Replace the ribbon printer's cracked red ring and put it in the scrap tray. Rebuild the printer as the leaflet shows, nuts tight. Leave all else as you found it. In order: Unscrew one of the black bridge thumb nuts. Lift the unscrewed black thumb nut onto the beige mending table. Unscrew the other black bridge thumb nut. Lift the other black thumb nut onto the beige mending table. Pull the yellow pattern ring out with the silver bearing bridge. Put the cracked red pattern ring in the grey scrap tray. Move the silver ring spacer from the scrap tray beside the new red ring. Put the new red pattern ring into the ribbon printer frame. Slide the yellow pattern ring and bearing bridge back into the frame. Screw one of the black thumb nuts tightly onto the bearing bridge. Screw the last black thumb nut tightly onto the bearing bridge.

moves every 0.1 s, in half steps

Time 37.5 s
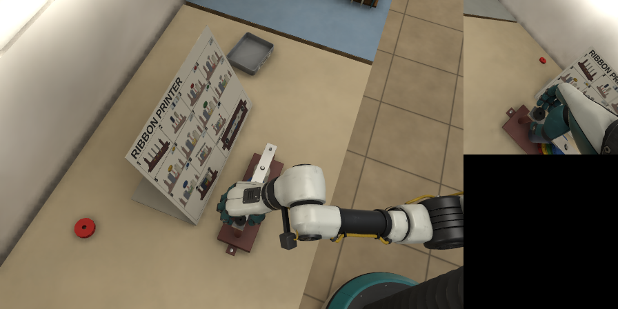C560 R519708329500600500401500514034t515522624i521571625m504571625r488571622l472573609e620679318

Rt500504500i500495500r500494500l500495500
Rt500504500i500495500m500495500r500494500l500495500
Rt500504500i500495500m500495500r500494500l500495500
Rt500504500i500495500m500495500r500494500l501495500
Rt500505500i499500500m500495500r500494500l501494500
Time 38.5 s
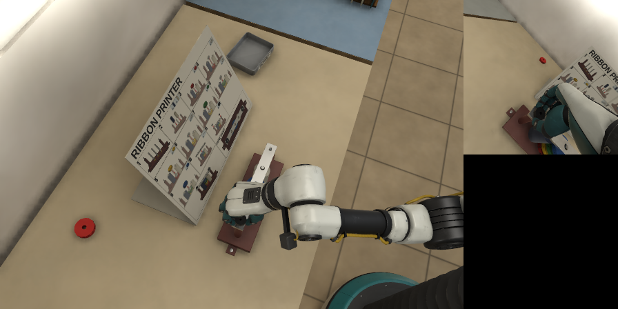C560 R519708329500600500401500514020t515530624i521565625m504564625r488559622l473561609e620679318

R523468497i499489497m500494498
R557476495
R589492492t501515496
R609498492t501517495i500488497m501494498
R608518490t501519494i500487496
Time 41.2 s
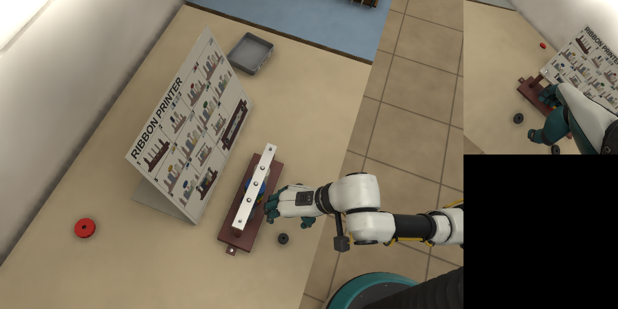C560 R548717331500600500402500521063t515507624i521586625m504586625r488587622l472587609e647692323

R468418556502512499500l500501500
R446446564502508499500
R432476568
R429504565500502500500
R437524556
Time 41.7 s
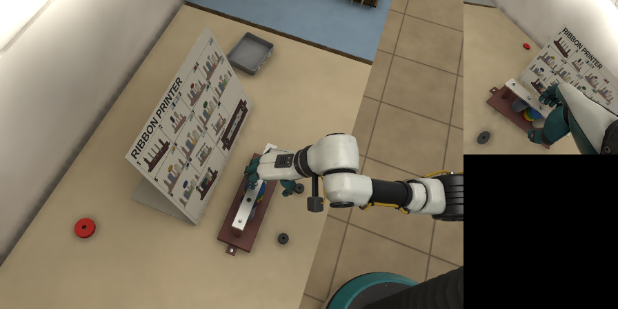C560 R536704347500600500404500528063t515508624i521586625m504586625r488587622l472589609e632684335

R462552533
R488572510
R503578497
R505570496
R503554497
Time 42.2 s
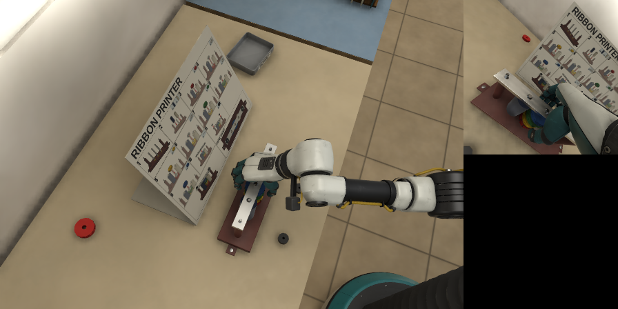C560 R529719353500600500404500528063t515508624i521586625m504586625r488587622l472588609e631683335

R503538497
R502518499
R502506499
hold
hold
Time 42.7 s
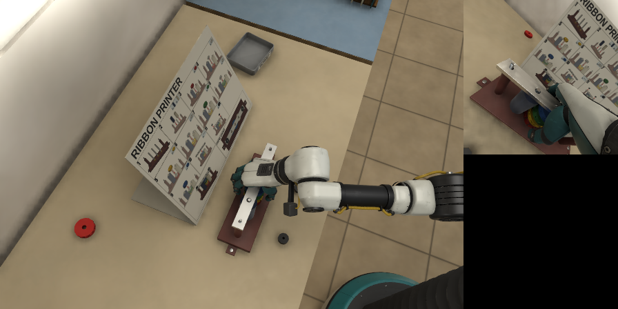C560 R529726353500600500404500528063t515508624i521586625m504586625r488587622l472588609e631684334

hold
Rt500505500i500495500m500495500r500495500l500496500
hold
Rt500505500i500495500m500495500r500495500l500496500
Rt500504500i500495500m500495500r500495500l500496500
Rt500504500i500495500m500495500r500495500l500496500
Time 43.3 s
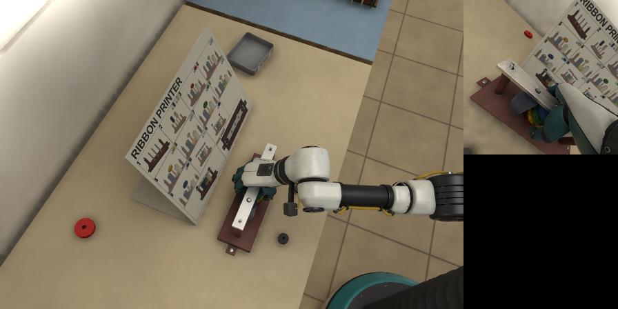C560 R529726353500600500404500528050t515514624i521579625m504579625r488580622l472582610e631684334

Rt500504500i500495500m500495500r500495500l500496500
Rt500504500i500498500m500495500r500495500l500496500
Rt500499500i500500499m500498500r500494500l500496500
Rt501510499i500494499m500498499l500494500
Rt501521496i500489498m500495498l500496500
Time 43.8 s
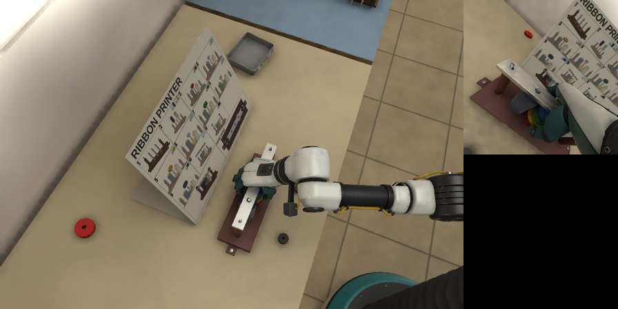C560 R529726353500600500404500528045t515516624i521576625m504576625r488572622l472574609e631684334

Rt502530493i499485498m501493498
Rt502528493m501492498
R502488496t502528493i499483497m501490498r500498500l500498500
R500476497i500482496
R502462499
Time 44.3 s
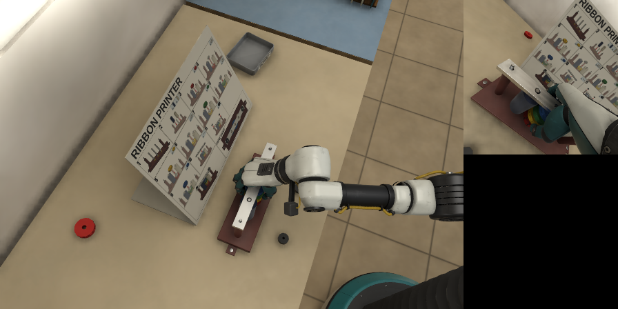C560 R529725353500600500404500528043t515518624i521577625m504576626r488570622l472572609e631684334

R502452499
R502444499
R502432499
R503424497
R508420494
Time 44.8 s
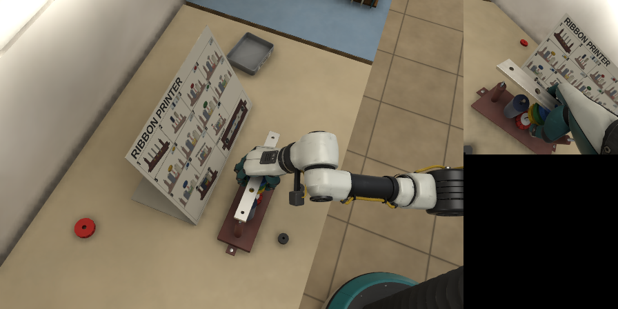C560 R529710353500600500404500528043t514518624i522576625m504576626r488570622l472572609e630682336

R526436487
R551462477t504528493
R573486469
R580494466
R578500465
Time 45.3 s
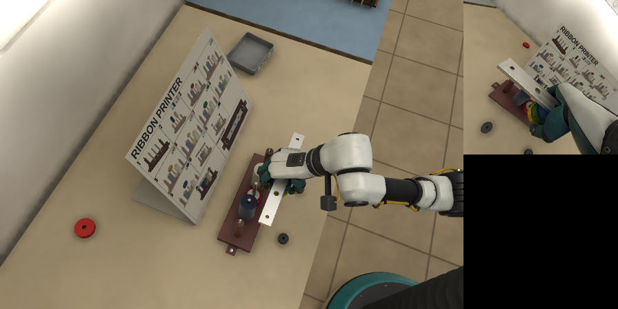C560 R542703348500600500404499528043t516518624i522576625m504576626r488570622l472572609e639687337

R574510468
R563528472
R545550479
R526566487
R512576493
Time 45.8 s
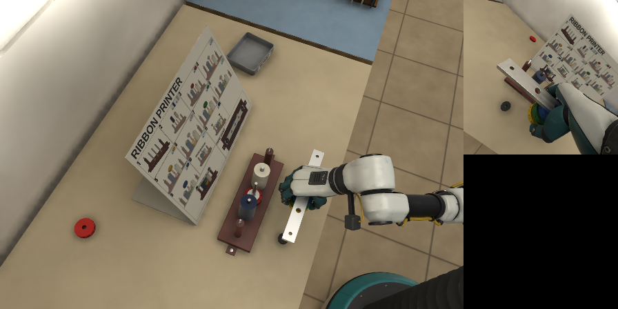C560 R555715342500600500404500528043t516518624i522576625m504576626r488570622l472572609e654692334

R505578496
R502574499
R502566499
R502554499
R500540497
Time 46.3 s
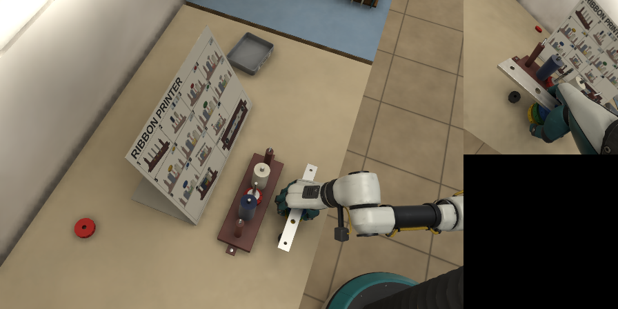C560 R556733342500600500404500528043t516518624i522576625m504576626r488570622l472572609e658694331

R500528497
R500516497
R502504499
R502498499
hold
hold
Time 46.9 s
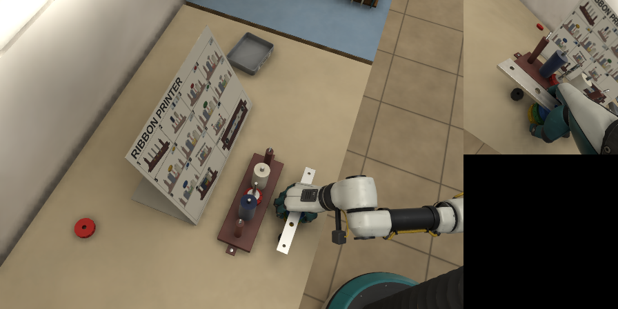C560 R556737342500600500404500528043t516518624i522576625m504576626r488570622l472572609e659694330

hold
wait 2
R502498499
hold
hold
Rt501514498i499491499m500495499
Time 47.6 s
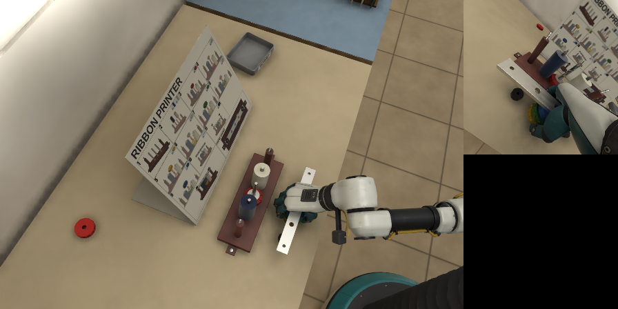C560 R556737342500600500404500528043t516518624i522576625m504576626r488570622l472572609e659694330

Rt499500500i500499500m500499500
Rt500498500i500502500m500502500r500502500l500502500
R500496497t500497500i500504500m500505500r500505500l500505500
R500476497t500491500i500511500m500511500r500516500l500515500
R499452498t500490500m500512500r500515500l500515500
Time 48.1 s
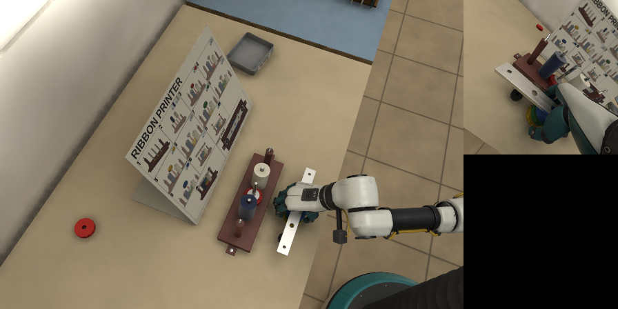C560 R556734342500600500404500528059t515510625i522585626m504584626r488580622l472583610e659694330

R500426500t500494500i499504500m500506500
R500410497t500499500m500501500
R499396498m500498500
R491394502500498500500t500501500
R464410513499494498500
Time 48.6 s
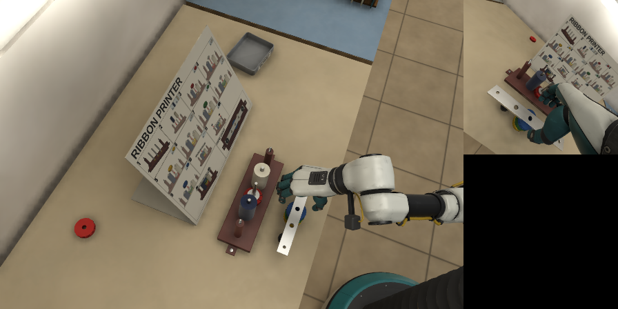C560 R554711342499600500404499528064t515507625i521586626m504586626r488586622l472589609e654692334

R433434526499488498500
R408464536502486499500
R401488539500484500500
R411514533500486500500
R430536528501488502500
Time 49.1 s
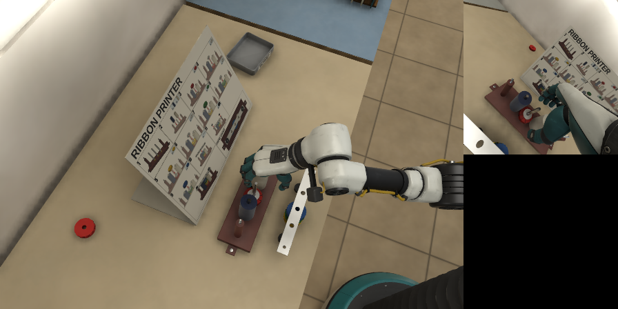C560 R532707351501600500401501516064t515507625i521586626m504586626r488586622l472589609e633683340

R462566513
R487586503500498503500
R503590497
R506576498
R505558496
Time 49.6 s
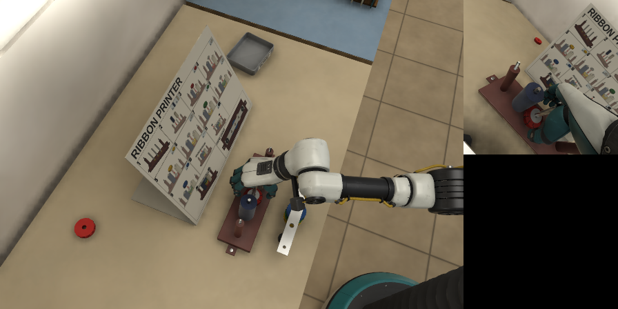C560 R529725353501600500401501514064t515507625i521586626m504586626r488586622l472589609e631683337

R503540497
R502522499
hold
hold
R503496497
hold
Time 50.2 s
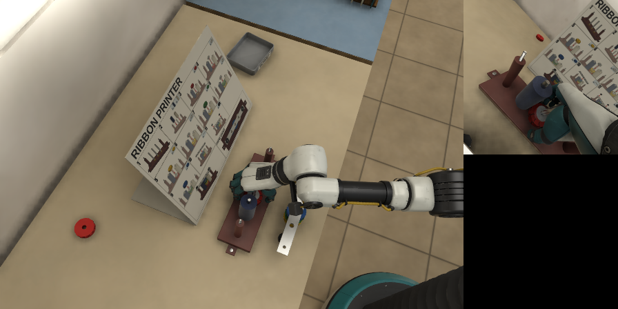C560 R529732353500600500401500514064t515507625i521586626m504586626r488586622l472589609e632683336

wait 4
R502494499
hold
hold
hold
Rt500504500i500496500m500495500r500495500l500497500
hold
Rt500504500i500495500m500495500r500495500l500497499
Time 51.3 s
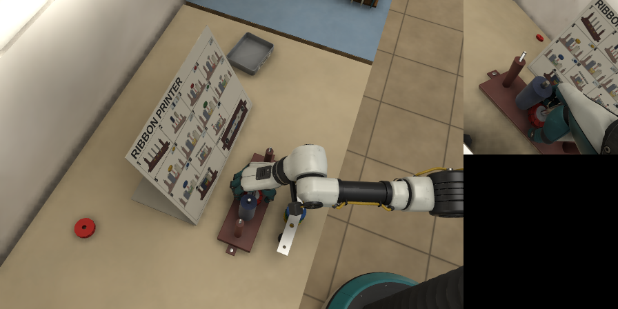C560 R529731353500600500401500514058t515510625i521583626m504582626r488583622l472586610e632683336

Rt500504500i500495500m500495500r500495500l500497500
Rt500504500i500495500m500495500r500495500l500496500
Rt500504500i500495500m499495500r500495500l500495500
Rt499504500i500495500m499494500r500495500l500496500
Rt499504500i500495500m500499500r500494500l500496500
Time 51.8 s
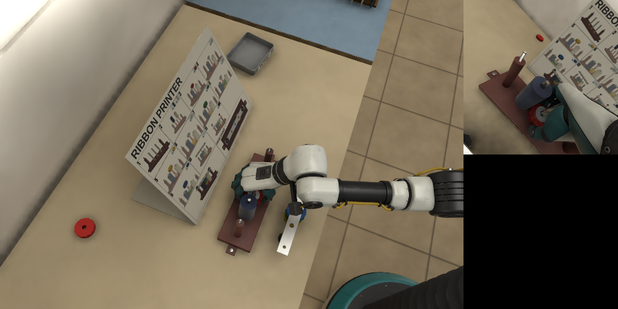C560 R529731353500600500401500514047t515514625i521576626m504576626r488575622l472579609e632683336

R503496497t500504499i500497499m500498499r500495500l500493500
Rt501516497i500493498m500495498
Rt502526494i500487497m500492497
Rt502528493i499485497m501491497
R502494499t502528494i499483497m501489498r500498500l500498500
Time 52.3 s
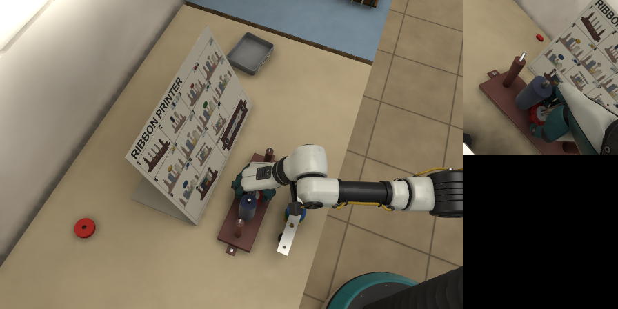C560 R529731353500600500401500514042t515518624i521575625m504576625r488571622l472573609e632683336

R502484499
R502470499t502526494
R502454499t502526493m500489497
R503440497
R502424499
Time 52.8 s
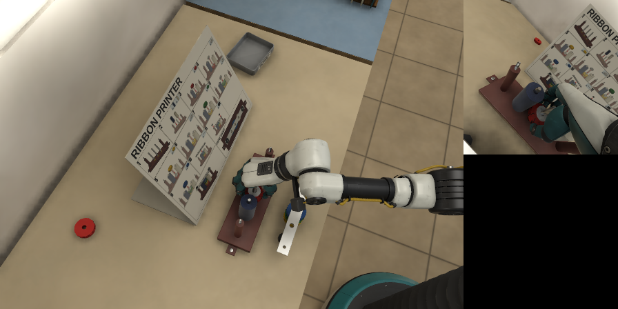C560 R529724353500600500401500514042t516518624i521575625m503576626r488569622l472571609e632683337

R502412499
R503404500500502500500
R509406508500506500500
R521428529500518500500
R533452550500530500500
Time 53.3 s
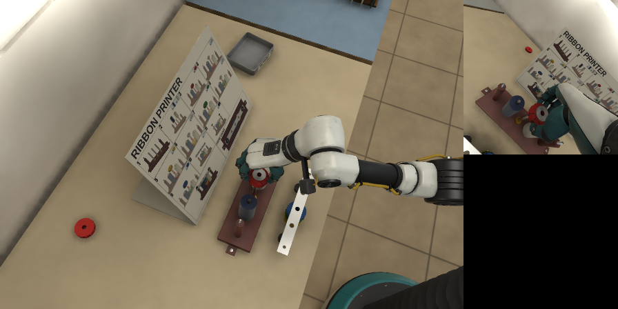C560 R531702355499600500402499519041t516519624i521575626m503576626r488569622l472571609e630680342

R540466565499538498500
R541468567500540500500
R541472567502540499500
R542480564502540499500
R540490563500540500500
